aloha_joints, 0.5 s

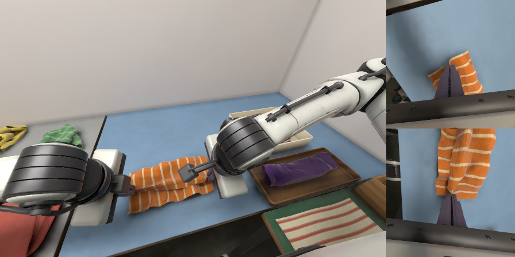R joints 99 40 -98 141 74 -89 13, 349 -134 42, 33 -3 -94, 94 -2 33, 2. L joints 83 38 -84 137 -112 95 173, 369 107 41, 34 -5 -94, 91 -23 34, 2. Torso joints 220. Base. Head -15 42. Camera 151 -22 436, 72 -19 -67, -26 -97 0
[1.456, 0.666, -1.462, 2.390, -1.959, 1.661, 3.015, 0.02, 1.726, 0.693, -1.712, 2.461, 1.285, -1.545, 0.234, 0.02, 0.220, 0.000, 0.000, 0.000, -0.263, 0.732]

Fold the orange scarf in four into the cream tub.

[1.466, 0.656, -1.452, 2.386, -1.917, 1.673, 2.993, 0.03, 1.730, 0.683, -1.704, 2.461, 1.308, -1.554, 0.240, 0.00, 0.219, 0.000, 0.000, 0.000, -0.264, 0.732]
